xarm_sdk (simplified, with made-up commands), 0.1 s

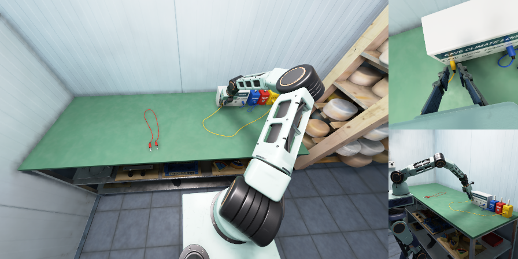R 736 -139 73, 48 2 -88, 0 -100 -2, 27. Base. Head -4 52. Camera -5 130 715, 61 -4 -79, -7 -100 0
arm.set_servo_cartesian([736.1, -138.9, 72.7, -178.7, -28.5, -0.6])
arm.set_gripper_position(164)
base.move(0.0, 0.0, 0.0)
head.move(-4.0, 52.0)

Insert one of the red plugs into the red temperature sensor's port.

arm.set_servo_cartesian([720.1, -129.1, 95.9, -178.7, -28.5, 3.0])
base.move(0.1, 0.0, 0.0)
